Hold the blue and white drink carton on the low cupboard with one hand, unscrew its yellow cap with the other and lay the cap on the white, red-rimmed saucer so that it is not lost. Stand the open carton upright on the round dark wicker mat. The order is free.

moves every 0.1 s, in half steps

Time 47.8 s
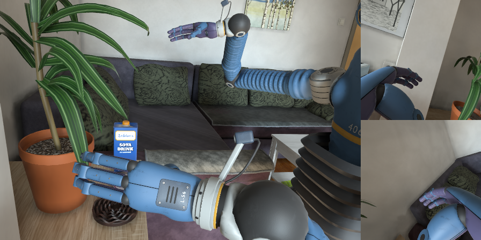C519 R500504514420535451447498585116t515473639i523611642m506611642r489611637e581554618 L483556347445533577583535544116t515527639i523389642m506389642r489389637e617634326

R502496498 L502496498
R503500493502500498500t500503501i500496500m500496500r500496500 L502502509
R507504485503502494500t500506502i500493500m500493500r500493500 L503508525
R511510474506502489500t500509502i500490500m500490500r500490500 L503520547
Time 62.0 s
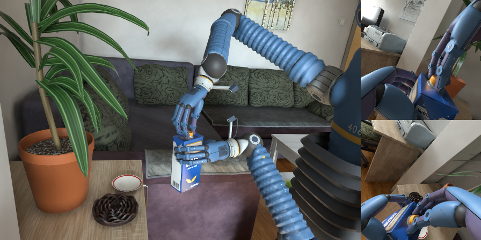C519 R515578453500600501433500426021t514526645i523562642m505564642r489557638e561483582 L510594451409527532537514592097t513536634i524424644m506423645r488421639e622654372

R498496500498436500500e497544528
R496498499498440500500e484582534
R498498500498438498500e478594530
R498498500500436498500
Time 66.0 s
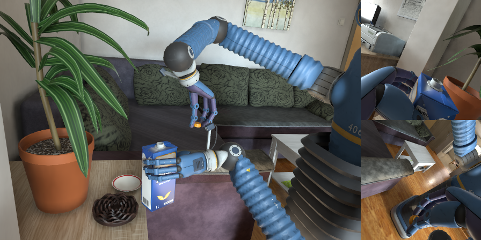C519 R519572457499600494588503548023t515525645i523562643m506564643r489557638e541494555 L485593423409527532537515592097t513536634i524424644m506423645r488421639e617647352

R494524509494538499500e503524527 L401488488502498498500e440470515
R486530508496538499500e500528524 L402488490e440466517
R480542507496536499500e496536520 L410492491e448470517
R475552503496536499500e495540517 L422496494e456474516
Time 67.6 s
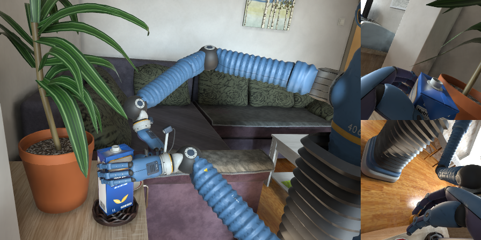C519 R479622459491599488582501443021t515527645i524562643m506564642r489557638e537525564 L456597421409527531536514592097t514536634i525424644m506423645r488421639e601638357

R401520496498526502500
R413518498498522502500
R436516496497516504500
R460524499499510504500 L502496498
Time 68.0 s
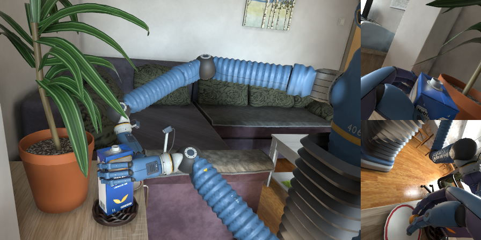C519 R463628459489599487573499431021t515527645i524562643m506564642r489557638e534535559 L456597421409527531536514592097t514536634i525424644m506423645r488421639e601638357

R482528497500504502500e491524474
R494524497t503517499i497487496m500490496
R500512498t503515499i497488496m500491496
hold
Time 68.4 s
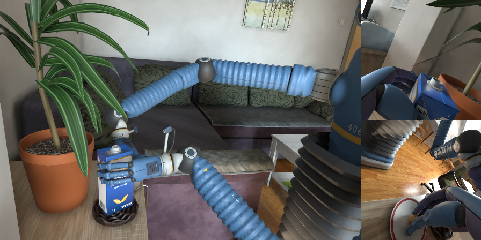C519 R461633459488599487572499431022t516526645i523562643m506564642r489557638e533538556 L456597421409527531536514592097t514536634i525424644m506423645r488421639e601638357

Rt503518499
Rt502517499m500492497
Ri498489496 Lt500499500i500491500m500490500r500491500
Rt501517499 Lt500499500i500487501m500487502r500487501
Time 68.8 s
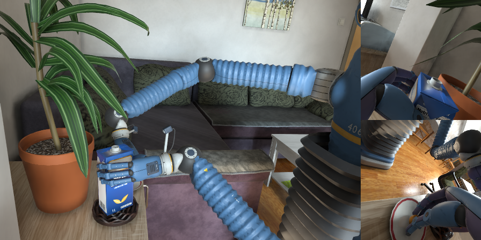C519 R461633459488599487572500431022t516526645i523562643m506563642r489557638e533538556 L456597421409527532536514592103t514536634i524419644m506418645r488417639e601638357

Lt500499500i498486500m500487501r501487501
L500500498500500502500i498486500m500486501r500487500
Li500486499m500486500r500487499
Li502490500m500486500r499487499
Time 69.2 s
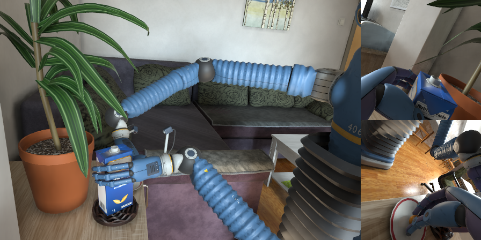C519 R461633459488599487572500431022t516526645i523562643m506564642r489557638e533538556 L456598421409527532536515592116t515537633i523400644m506399647r489398640e602638357

Li502493500m500488499r499491499
Li502495500r499494500
Li501495500m500497499
hold
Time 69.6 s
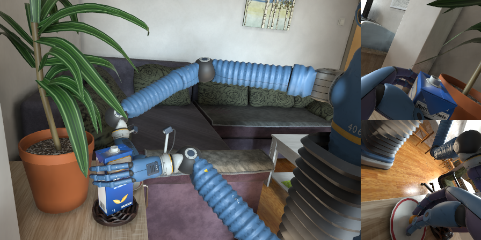C519 R461633459488599487572500431022t516526645i523562643m506564642r489557638e533538556 L456598421409527532536515592116t515536633i526392644m506390646r488390639e601638357

Li500498500
Rt500517499i499489497
hold
Rt500513500i499492498m500494498 L502496498
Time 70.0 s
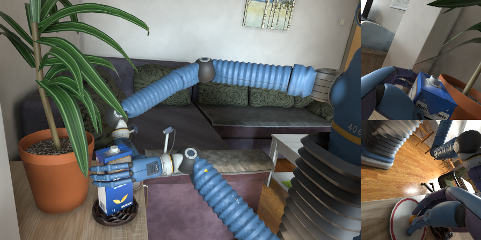C519 R461633459488598487572500431022t515526645i524562643m506564642r489557638e533538556 L456598421409527531536515592116t515537633i526391644m506390646r487390639e601638357

Rt501504500i499497499m500498499 L517496497
Rt501500500i499500500m500500499 L538496493
Rt501500500i499501500m500501500r500501500 L560490485500502500500t500500501e532516471
R502498498t501500500i500501500m500501500r500502500 L575486479500504500500i499499499m500500498r501499499e543514457
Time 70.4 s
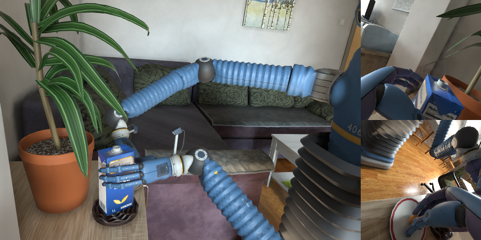C519 R461633459488599487572500431026t516523645i523563643m506565642r489558638e533538556 L466597418409527532537515592116t514535635i526391644m506390645r488390639e606641354

Rt501500500i500501499m500501500r500502500 L590486486500514500500i498499499m500499498e553514443
Rt500498500i500504500m500503500r500504500 L598484500502524500500i498499498m500499497r501499499e559510434
Rt500491500i500507500m500506500r500508500 L594488509502528500500i499499499r501499499e556504431
Rt499486499i500511500m500508500r500511500 L583486511500528500500i499499499e546498437
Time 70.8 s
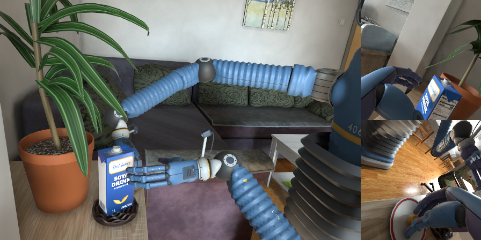C519 R461633459488599487572500431036t516518645i523569643m506570642r489565638e533539556 L485595420416527546551514585116t515533636i524390643m506389642r489389638e618643341

Rt499486499m500505500r500510500 L563490510500522500500e535496452
R502494500t499489498i500506499m500501500 L544492506500514500500e523494466
R502476500t499495499 L522494504500508500500
R504458501500500502500t500499500
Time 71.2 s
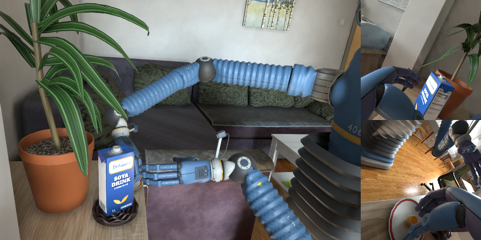C519 R461630459488598487572500431054t515506644i523577641m506573642r489573638e533538557 L493594421420527554559514580116t515533636i523389642m506389642r489388638e623642333

R519448510497500506500t500510502i500494500m500498500e511478528 L502496498
R538448523494500511500t500501500i500500501m500499500e525472560
R561452542489500516500t500502500i500498501e545476596
R579458555484500521500t500504500i500497500m500499500e565486622
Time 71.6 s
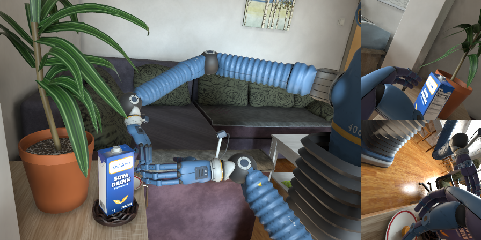C519 R470620466478596482572503430048t515510644i523574642m506571642r489573638e539531570 L493594421420527554559514580116t515534635i523389642m506389642r489388638e623642333

R590464564481500525500t501515502i499491498m500496499e579494631 L502498500
R590462562481500525500t500499500i500499500m500501500e587496624
R585466557481500523500t500494499e587504610
R574472548484500519500e579512590 L503500496
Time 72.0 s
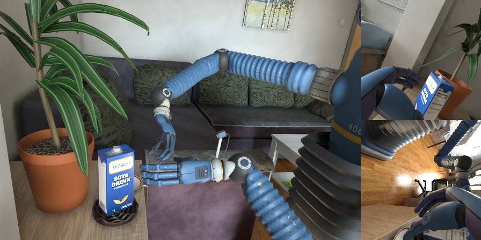C519 R487613478461587469571507429045t515512644i523572642m506572642r489573638e558530598 L493594421420527554559514580116t514534635i523389642m506389642r489388638e624642333

R556476537489498514500t500498499e563512567
R540486526492498509500e543512543
R518488512e521506520
R507494503
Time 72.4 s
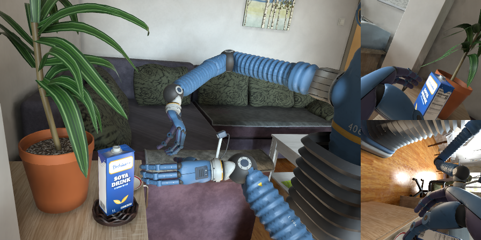C519 R494610482456583465570508429045t515512644i523572642m506572642r489573638e569531609 L493594421420527554559514580116t514534635i523389642m506389642r489388638e624642333

R503498496500500500500
hold
R502496498
L502496498
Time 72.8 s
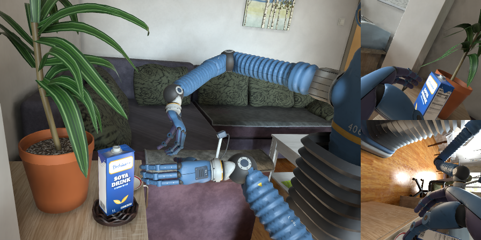C519 R494610482456583465570508429045t515512644i523572642m506572642r489573638e569531609 L493594421420527554559514580116t514534635i523389642m506389642r489388638e624642333

hold
R502496498
hold
hold
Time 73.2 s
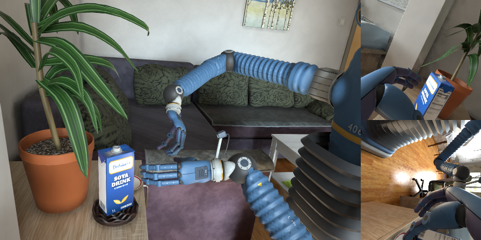C519 R494610482456583465570508429045t515512644i523572642m506572642r489573638e569531609 L493594421420527554559514580116t514535635i523389642m506389642r489388638e624642333

hold
hold
hold
hold
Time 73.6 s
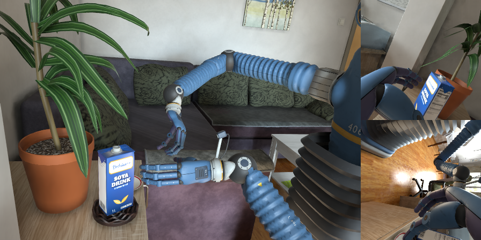C519 R494610482456583465570508429045t515512644i523572642m506572642r489573638e569531609 L493594421420527554559514580116t514535635i523389642m506389642r489388638e624642333

done
